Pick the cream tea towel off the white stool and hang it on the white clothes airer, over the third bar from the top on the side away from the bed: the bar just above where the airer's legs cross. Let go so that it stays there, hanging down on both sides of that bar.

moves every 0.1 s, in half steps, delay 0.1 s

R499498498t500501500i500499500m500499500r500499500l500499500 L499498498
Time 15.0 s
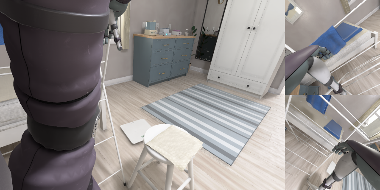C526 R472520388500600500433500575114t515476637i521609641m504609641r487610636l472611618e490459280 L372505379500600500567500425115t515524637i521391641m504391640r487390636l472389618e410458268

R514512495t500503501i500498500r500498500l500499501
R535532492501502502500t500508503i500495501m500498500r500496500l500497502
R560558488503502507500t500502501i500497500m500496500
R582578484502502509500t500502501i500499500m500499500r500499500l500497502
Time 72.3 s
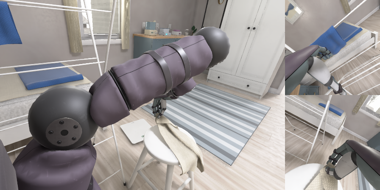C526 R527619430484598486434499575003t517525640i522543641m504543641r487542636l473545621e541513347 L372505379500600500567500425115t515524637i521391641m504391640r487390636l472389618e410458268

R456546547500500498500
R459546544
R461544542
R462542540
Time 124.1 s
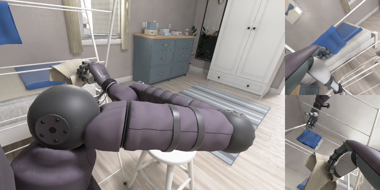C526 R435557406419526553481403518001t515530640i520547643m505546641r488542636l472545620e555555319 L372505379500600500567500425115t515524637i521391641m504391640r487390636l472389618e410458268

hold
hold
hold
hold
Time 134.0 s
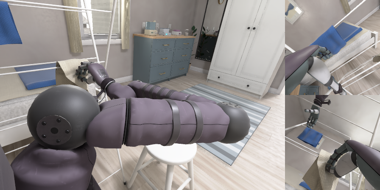C526 R433557408419529551479404520001t515530640i520547643m505546641r488542636l472545620e554552323 L372505379500600500567500425115t515524637i521391641m504391640r487390636l472389618e410458268

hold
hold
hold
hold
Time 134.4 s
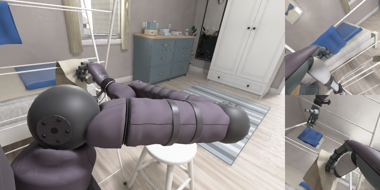C526 R433557408419529551479404520001t515530640i520547643m505546641r488542636l472545620e554552323 L372505379500600500567500425115t515524637i521391641m504391640r487390636l472389618e410458268

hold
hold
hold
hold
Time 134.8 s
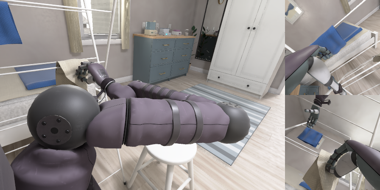C526 R433557408419529551479404520001t515530640i520547643m505546641r488542636l472545620e554552323 L372505379500600500567500425115t515524637i521391641m504391640r487390636l472389618e410458268

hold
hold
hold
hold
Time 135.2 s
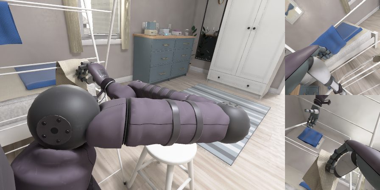C526 R433557408419529551479404520001t515530640i520547643m505546641r488542636l472545620e554552323 L372505379500600500567500425115t515524637i521391641m504391640r487390636l472389618e410458268

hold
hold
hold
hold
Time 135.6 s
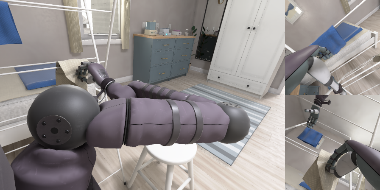C526 R433557408419529551479404520001t515530640i520547643m505546641r488542636l472545620e554552323 L372505379500600500567500425115t515524637i521391641m504391640r487390636l472389618e410458268

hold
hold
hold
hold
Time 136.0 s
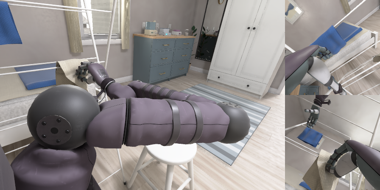C526 R433557408419529551479404520001t515530640i520547643m505546641r488542636l472545620e554552323 L372505379500600500567500425115t515524637i521391641m504391640r487390636l472389618e410458268

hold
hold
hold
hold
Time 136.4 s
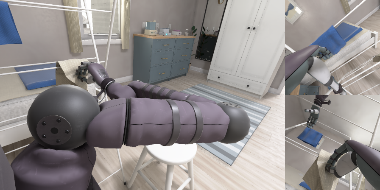C526 R433557408419529551479404520001t515530640i520547643m505546641r488542636l472545620e554552323 L372505379500600500567500425115t515524637i521391641m504391640r487390636l472389618e410458268

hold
Rt501516495i500491494m499499498r499504500l500505501
Rt500502498i501505498m499509500r500509500l500514501
Rt500492499i501515498m500514499r499520500l500518500
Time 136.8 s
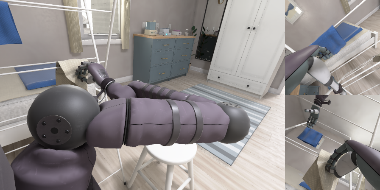C526 R433557408419529551479404520002t516531640i521548642m504547640r488544636l472547621e554552323 L372505379500600500567500425115t515524637i521391641m504391640r487390636l472389618e410458268

Rt499488500i500515498m500516500r500517500l501512499
Rt499488501i500512499l500508500
Rt500495501i500504500m500505501r500504500l500505500
Rt500499500
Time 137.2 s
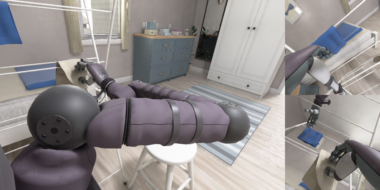C526 R433557408419529551479404520029t515520640i521564640m504564640r487563636l473564621e554552323 L372505379500600500567500425115t515524637i521391641m504391640r487390636l472389618e410458268

R500498498t500499500i500501500m500501500r500503500l500504500
R507498489
R517498479t500496500i500504500m500504500r500504500l500504500
R530496470499498498500m500503500
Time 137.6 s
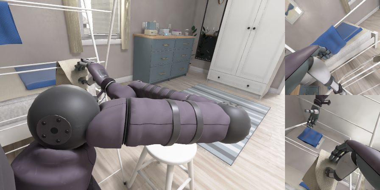C526 R434557408419529551479404520031t515519640i521565640m504565640r487566636l473568621e555551323 L372505379500600500567500425115t515524637i521391641m504391640r487390636l472389618e410458268

R543494467497496497500t500496500i500504500m500504500r500504500l500504500
R561486469494490492500t500497500i500503500m500503500r500503500l500503500
R575482477489486487500t500496500i500504500m500504500r500504500l500504500
R582478482487482485500e482318463
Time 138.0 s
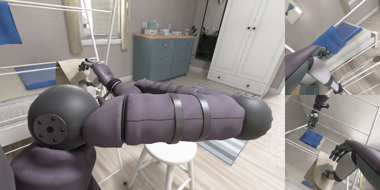C526 R441556403418532548476405522040t515515640i521570640m504570641r487570636l473573621e556542315 L372505379500600500567500425115t515524637i521391641m504391640r487390636l472389618e410458268

R575478485485482484500
R552484490490486489500
R528490494
R509496498499496498500
